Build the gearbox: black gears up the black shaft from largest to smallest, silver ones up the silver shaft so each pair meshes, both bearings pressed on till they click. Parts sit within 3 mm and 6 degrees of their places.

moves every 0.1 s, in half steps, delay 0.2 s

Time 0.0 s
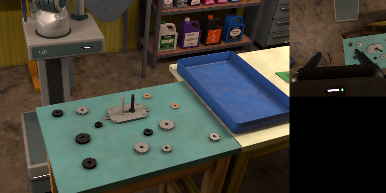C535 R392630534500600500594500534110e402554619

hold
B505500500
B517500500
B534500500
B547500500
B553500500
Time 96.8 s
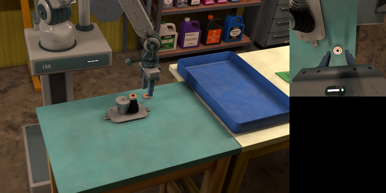C535 R517712557500600500462500593047e466581560

R500518500
hold
hold
R498498500500500500460
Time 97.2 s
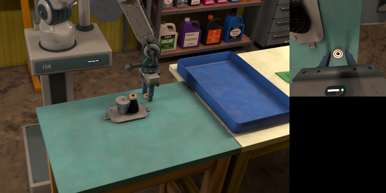C535 R517718556500600500462500593047e470585559

R498500500500500500460
R500500500500500500465
R500500500
hold
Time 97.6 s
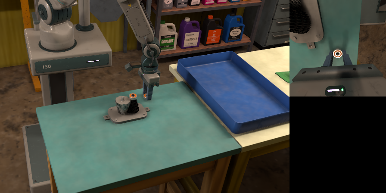C535 R517718556500600500462500593030e470585559

hold
R500478500
R498452498
R490424488
R480410478
R467412457
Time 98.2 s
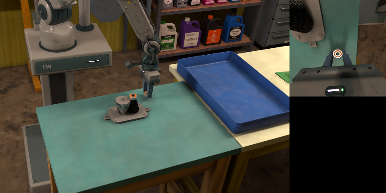C535 R517713556500600500462500593029e467582560

R455424441
R443448427
R437470419
R435490417e446500473
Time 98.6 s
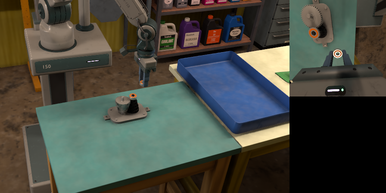C535 R510695548500600500462500593029e452572561

R437504421e455506469
R449512435
R465514455
R484508478
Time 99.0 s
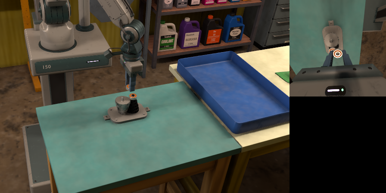C535 R497691531500600500462500593029e440571556

R496502492
R500500500
hold
hold
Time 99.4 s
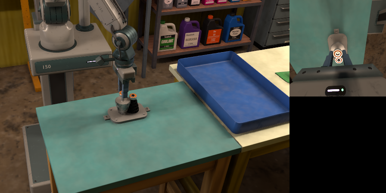C535 R492693525500600500462500593029e438572553

R500504500
R500510500
R500516500
R500518500
R500520500
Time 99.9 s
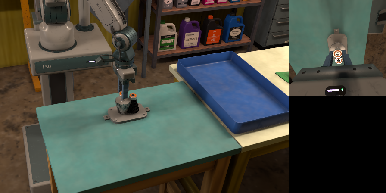C535 R492694525500600500462500593029e438572552

R500518500
R500512500
hold
hold
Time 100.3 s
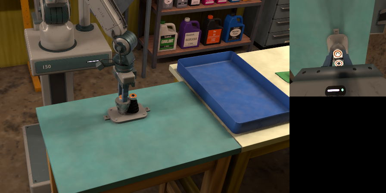C535 R492698525500600500462500593029e440574550

R500504500500500500512
hold
hold
hold
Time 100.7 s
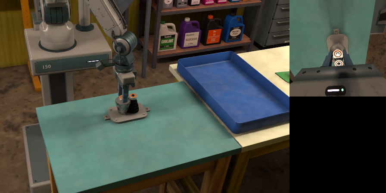C535 R492699525500600500462500593041e440574550

R500494500
R500484500
R500478500
R500482500
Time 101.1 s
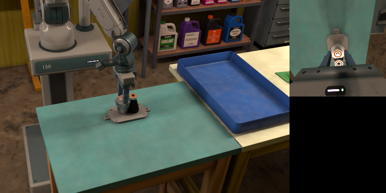C535 R492698525500600500462500593041e440574550

hold
hold
R500500500500500500473
hold
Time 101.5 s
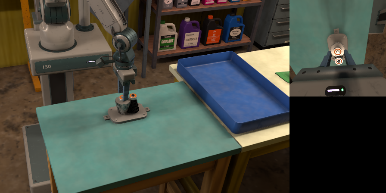C535 R492695525500600500462500593041e439573552

hold
hold
hold
R498504500
R498512500
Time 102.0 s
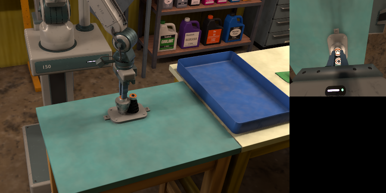C535 R492695525500600500462500593014e439573552

R500518500
R500522500
R500532500
R500540500
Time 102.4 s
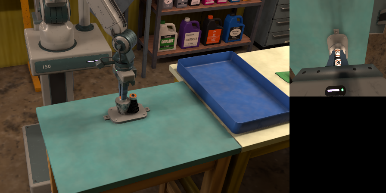C535 R492697525500600500462500593014e439573551

R500540500
R500540500
R504504496
hold
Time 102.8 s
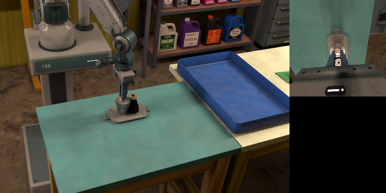C535 R492697525500600499462501593014e440573551

R502504498
hold
hold
R500500502
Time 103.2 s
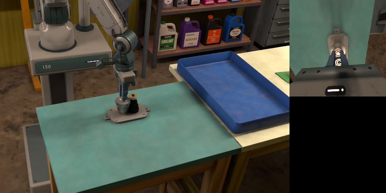C535 R492697524500600500462500593015e439574551

R498498502500500500526
hold
hold
hold
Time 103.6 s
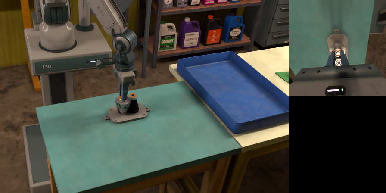C535 R492697525500600500462500593032e439573551

hold
R500506500
R500512500
R500514502
R500510502
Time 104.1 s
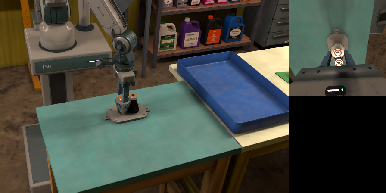C535 R492697525500600500462500593041e439573551

hold
hold
R500500498500500500460
hold
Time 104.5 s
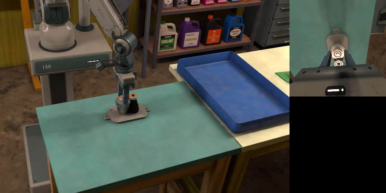C535 R492699525500600500462500593041e440574550

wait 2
R500500500
R500498500
R500496500
R500494500
hold
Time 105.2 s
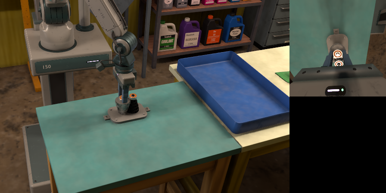C535 R492699525500600500462500593030e440574550

hold
R500494500498500500518
hold
R500496500500500500500
R498500500
hold
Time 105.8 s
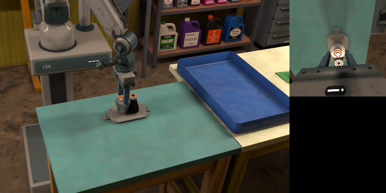C535 R492698525500600499462501593047e440574551

hold
hold
hold
R500482500500500500540
R498460502500500500540
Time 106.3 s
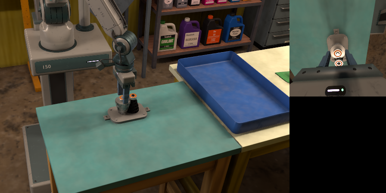C535 R492698525500600500462500593047e440574551

R492434510500500500540
R484420518500500500523
R474420530
R465430537
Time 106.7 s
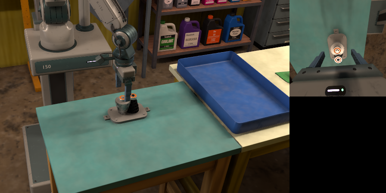C535 R491690525500600500462500593096e437570555

R469448533
R476466526
R488484514
R496496504
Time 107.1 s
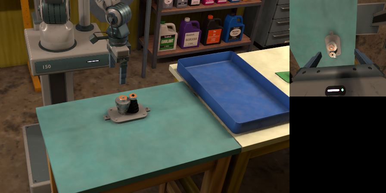C535 R485675532500600499462501593110e429560569

hold
hold
hold
hold
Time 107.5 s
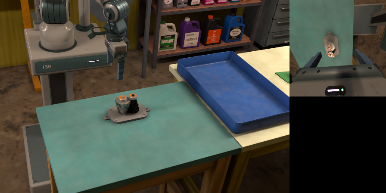C535 R484674534500600500462500593110e427559572

hold
hold
hold
hold
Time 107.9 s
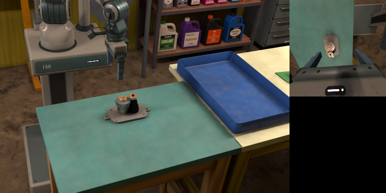C535 R484674534500600500462500593110e427559572

hold
hold
hold
hold
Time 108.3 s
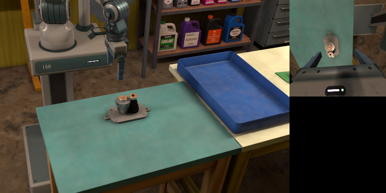C535 R484674534500600500462500593110e427559572

done
